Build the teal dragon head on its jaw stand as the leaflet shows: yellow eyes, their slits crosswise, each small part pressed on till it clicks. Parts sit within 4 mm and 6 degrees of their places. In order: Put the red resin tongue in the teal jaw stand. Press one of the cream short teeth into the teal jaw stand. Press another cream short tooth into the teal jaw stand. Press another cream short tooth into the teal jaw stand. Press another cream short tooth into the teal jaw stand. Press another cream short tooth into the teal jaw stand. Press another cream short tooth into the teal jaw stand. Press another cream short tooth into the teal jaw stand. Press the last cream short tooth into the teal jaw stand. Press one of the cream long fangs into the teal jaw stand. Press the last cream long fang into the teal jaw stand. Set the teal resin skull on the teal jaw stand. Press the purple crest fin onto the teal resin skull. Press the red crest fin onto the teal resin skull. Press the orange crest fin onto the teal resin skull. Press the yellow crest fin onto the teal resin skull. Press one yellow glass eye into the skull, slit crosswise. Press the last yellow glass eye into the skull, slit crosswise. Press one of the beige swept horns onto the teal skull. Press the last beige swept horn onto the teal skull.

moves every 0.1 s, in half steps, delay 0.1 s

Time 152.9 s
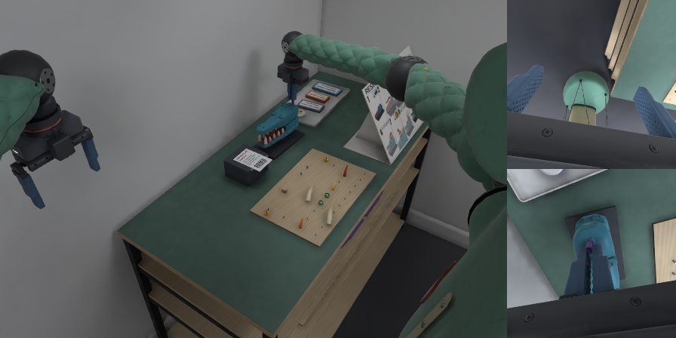C540 R524710600499600498577499436005e593633495 L405627392500600500558500581110e398587266

R501502494
R501508494
R501510494
R501514494
R501516494
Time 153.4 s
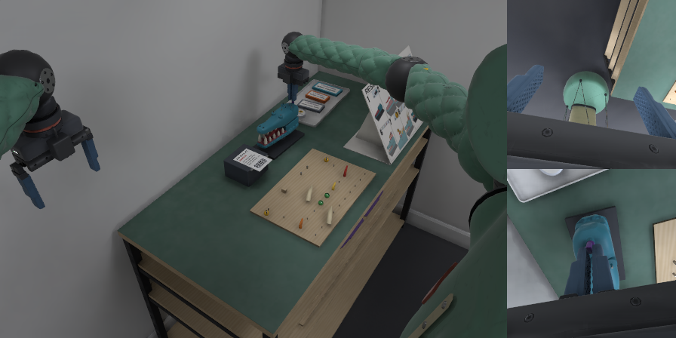C540 R524710600499600499577500436005e593634494 L405627392500600500558500581110e398587266

hold
R501508494
R501502494
R501496494
R501490494
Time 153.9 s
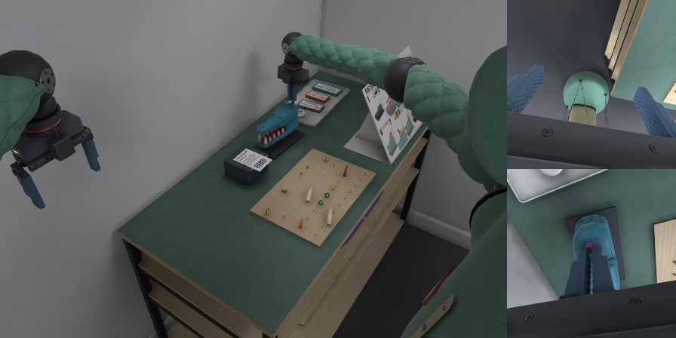C540 R524711600499600498577499436005e592634494 L405627392500600500558500581110e398588266

hold
hold
hold
R503490494
hold
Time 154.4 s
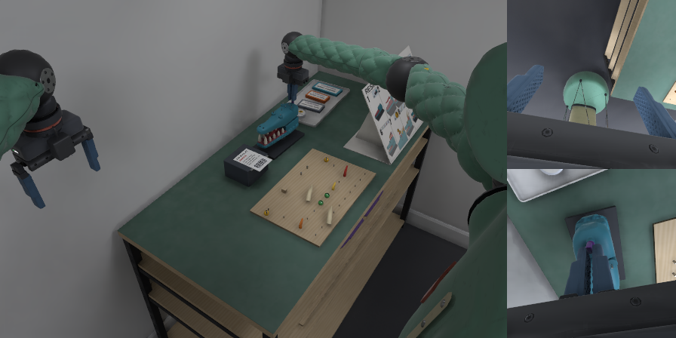C540 R524710600499600499577499436005e593633494 L405627392500600500558500581110e398587266

hold
R501498494
R501500494
hold
hold
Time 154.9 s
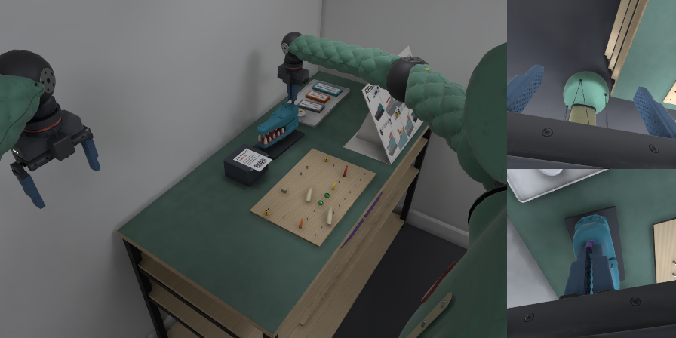C540 R524711600499600498577500436005e593634494 L405627392500600500558500581110e398587266

hold
hold
hold
R501494492
hold
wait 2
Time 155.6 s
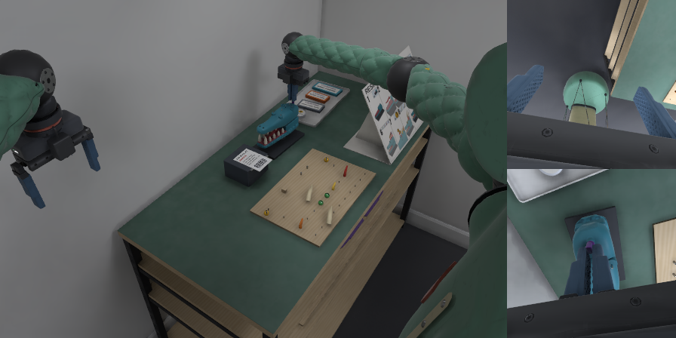C540 R524711600499600499577500436005e594634494 L405627392500600500558500581110e398587266

R501494494500498500510
R501494494500498500508
hold
hold
R503484492
R508460487
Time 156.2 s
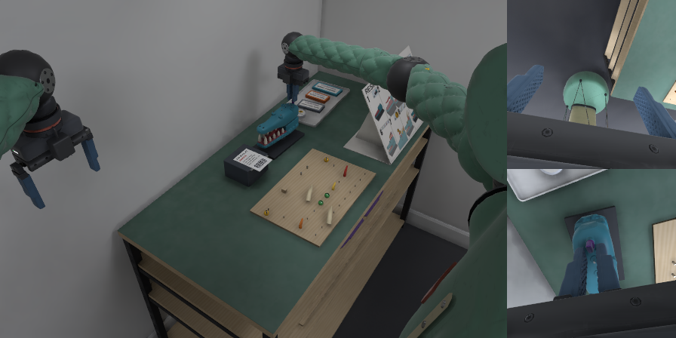C540 R524710600499600499577499437013e595633495 L405627392500600500558500581110e398587266

R519452471
R533464442e570486503
R547482422
R552496413
R550506411500498502500
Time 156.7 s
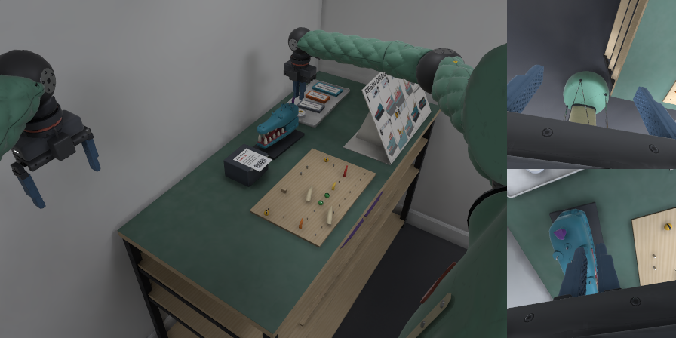C540 R532703586500600500577500437013e623628494 L405627392500600500558500581110e398588266

R546514414
R548520412498498500500
R548524412
R548526416498498500500
R550530415500498500500e555486482
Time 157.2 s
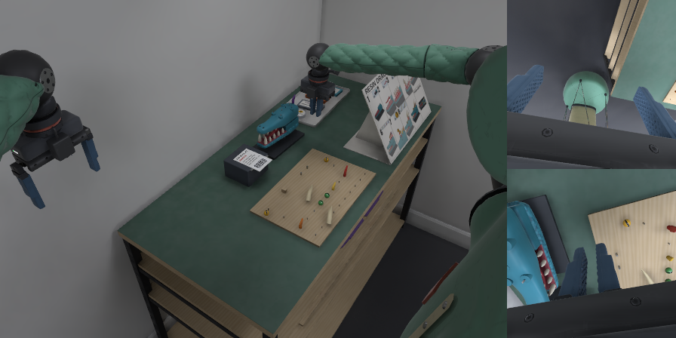C540 R545708563500600500578500438013e648625488 L405627392500600500558500581110e398588266

R548532416500498500500e545486485
R547536420
R545544422
R542548424500498500500
R542552428
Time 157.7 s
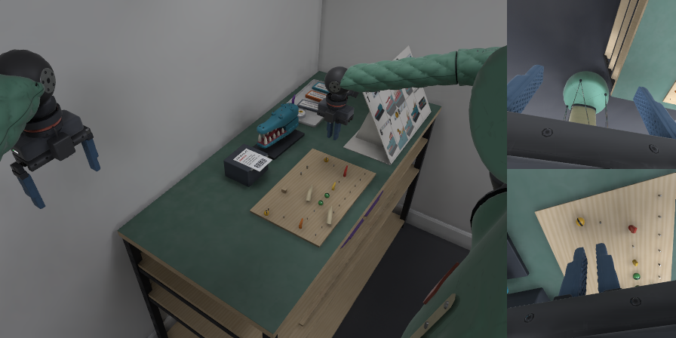C540 R557719542500600500579500439013e663620482 L405627392500600500558500581110e398588266

R538558437
R528556450498498500500
R517546466
R511534481
R506514491
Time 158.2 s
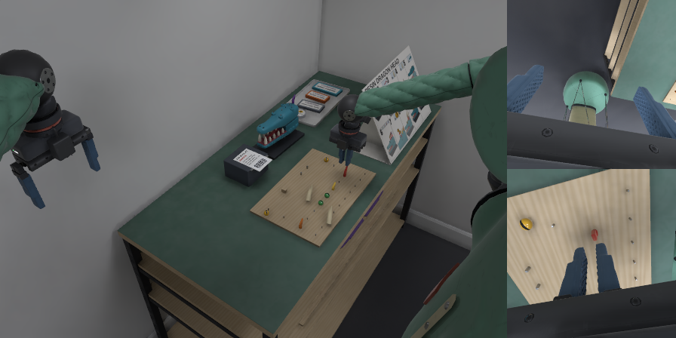C540 R565735529500600500580500440013e667620480 L405627392500600500558500581110e398588266

hold
R500494498
hold
hold
hold
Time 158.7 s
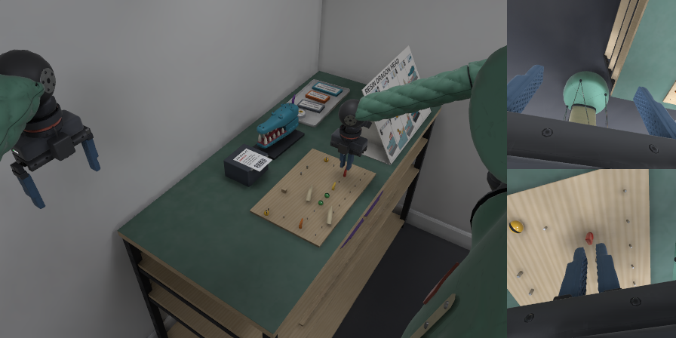C540 R565736528500600500580500440013e667620480 L405627392500600500558500581110e398588266

R500496500
hold
hold
hold
R500512498502500500503
R498528498502502500500
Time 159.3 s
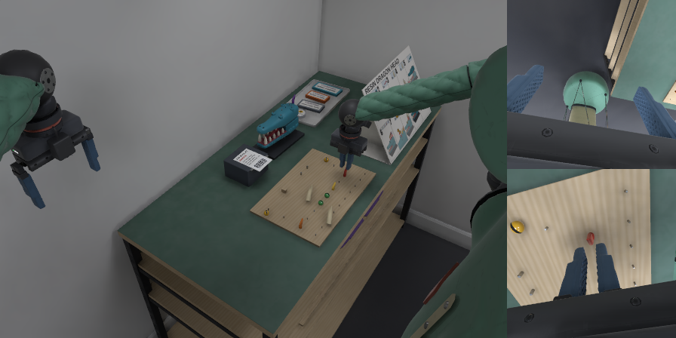C540 R565737529500600500580500440013e666620480 L405627392500600500558500581110e398588266

R499532496500502500500
R501526496
R501514496
hold
hold
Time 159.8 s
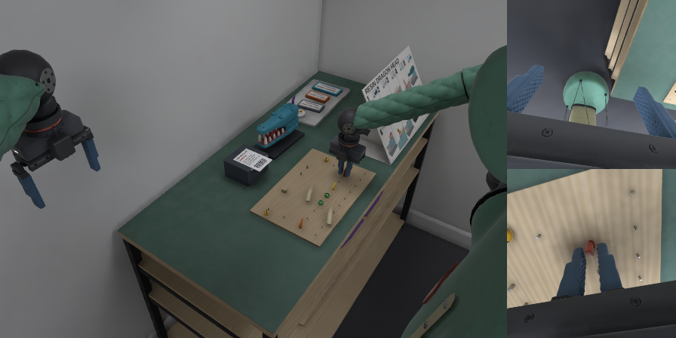C540 R565743529500600500579500439016e664623481 L405627392500600500558500581110e398588266

hold
hold
R500496498500500500484
hold
hold
hold
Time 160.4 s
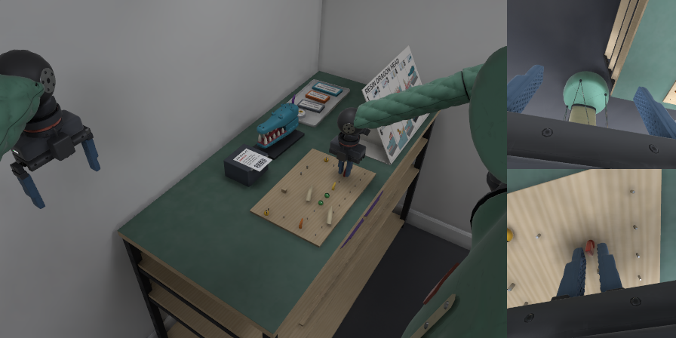C540 R565743528500600500579500439015e664623481 L405627392500600500558500581110e398588266

hold
hold
R500484500
R497462504
R490440515
R479424529
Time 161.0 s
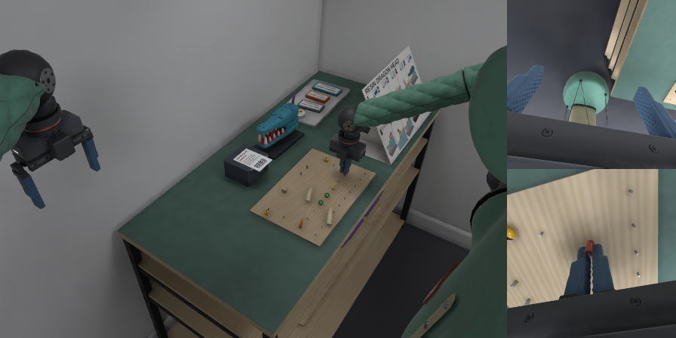C540 R564738530500600500579500439005e665621481 L405627392500600500558500581110e398588266

R469424542
R461424553500502500500
R456434558e450514523
R456440564e441516525
R451442569e431522528
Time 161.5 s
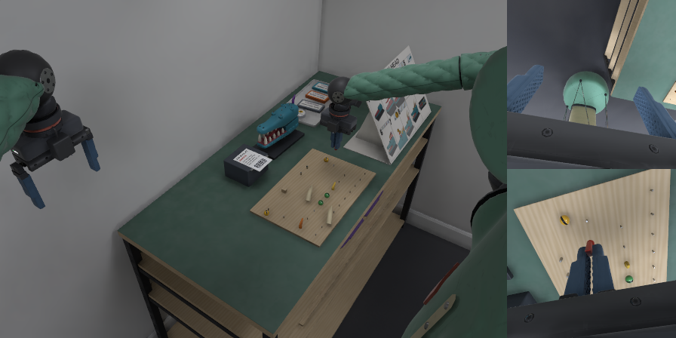C540 R555719544500600500579500439005e658622484 L405627392500600500558500581110e398588266

R453450568502502498500e429524525
R451454569e421524526
R448456573502502500500e409526528
R446460575e401526527
R448468575e395520526
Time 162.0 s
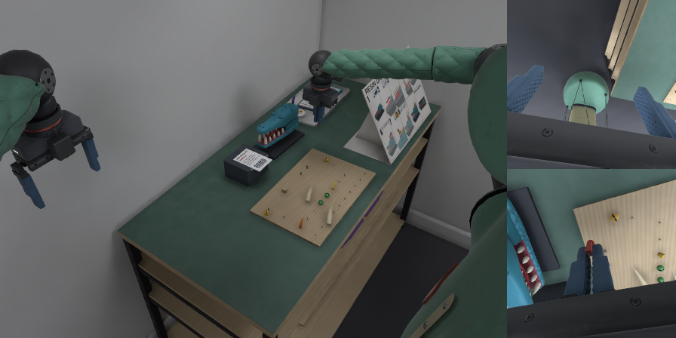C540 R541707564500600500578500437005e640626491 L405627392500600500558500581110e398587266

R446472576502502500500
R446474576
R447482577
R448490575
R454500562
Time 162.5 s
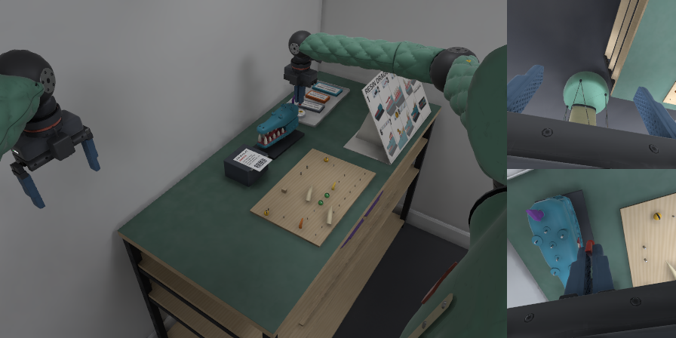C540 R526702586500600499578500437005e611630495 L405627392500600500558500581110e398588266

R469512540
R486512522
R497504508
hold
hold
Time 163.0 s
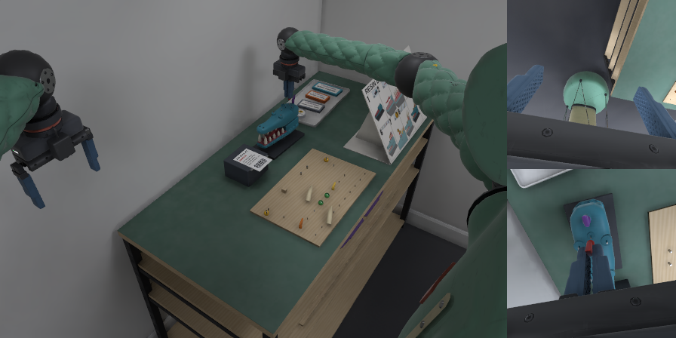C540 R520704595500600500577500437005e599631495 L405627392500600500558500581110e398587266

hold
R499508496500502500500
R499518496498502502500
R501514496
R503506496500500500500
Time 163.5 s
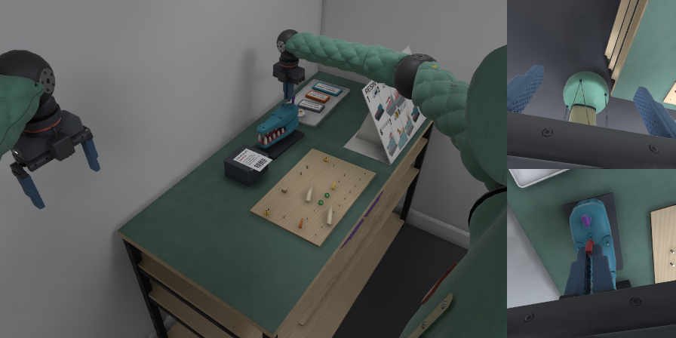C540 R519707595499600499577500436005e598633495 L405627392500600500558500581110e398588266

R503502496
R503502494
R503502494
R501500496
R501498496
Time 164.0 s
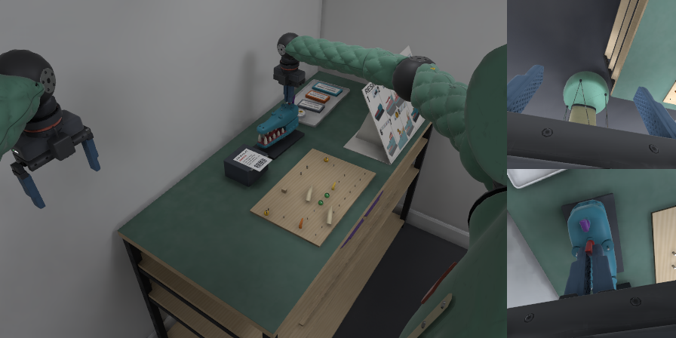C540 R520709595499600499577500436005e597634495 L405627392500600500558500581110e398588266

hold
R501496496
hold
hold
R501500496
R503508496
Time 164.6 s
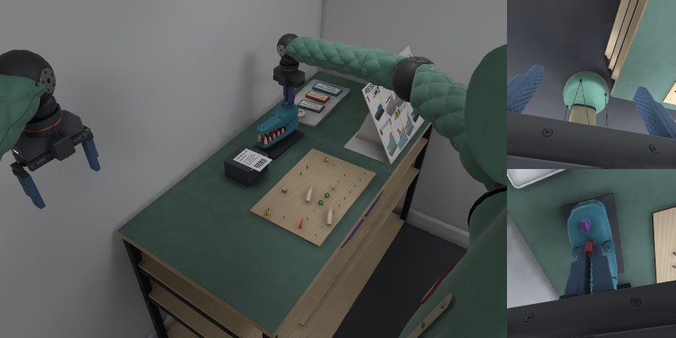C540 R520710595499600499577500436005e597634495 L405627392500600500558500581110e398588266

R501510496
R501514496
R501516496
R501514496
R501508496
